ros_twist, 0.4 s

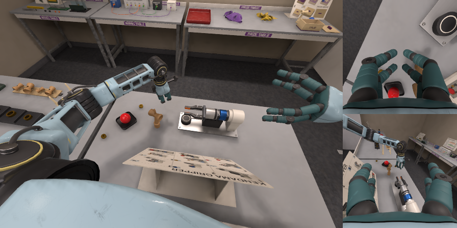R 455 -150 1223, 17 96 -20, 97 -13 21, 112, tips 19 -66 131, 19 66 131, -19 66 131, -19 -66 131. L 571 242 944, 15 -2 -99, -67 -74 -9, 11, tips 18 14 130, 19 -13 130, -19 -13 131, -19 13 130. Base. Camera 122 26 1481, 55 21 -81, 36 -93 0

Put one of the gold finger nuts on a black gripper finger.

right_twist: {linear: {x: 0.000, y: 0.001, z: 0.000}, angular: {x: 0.00, y: 0.00, z: 0.00}}
right_gripper: {position: 0.112}
right_thumb: {thumb_x: 0.000, thumb_y: 0.000, thumb_z: 0.000}
right_index: {index_x: 0.000, index_y: 0.000, index_z: 0.000}
right_middle: {middle_x: 0.000, middle_y: 0.000, middle_z: 0.000}
right_ring: {ring_x: 0.000, ring_y: 0.000, ring_z: 0.000}
left_twist: {linear: {x: -0.028, y: 0.223, z: -0.084}, angular: {x: -0.02, y: 0.20, z: 0.52}}
left_gripper: {position: 0.014}
left_thumb: {thumb_x: 0.000, thumb_y: 0.000, thumb_z: 0.000}
left_index: {index_x: 0.000, index_y: 0.000, index_z: 0.000}
left_middle: {middle_x: 0.000, middle_y: 0.000, middle_z: 0.000}
left_ring: {ring_x: 0.000, ring_y: 0.000, ring_z: 0.000}
cmd_vel: {linear: {x: 0.000, y: 0.000}, angular: {z: 0.000}}
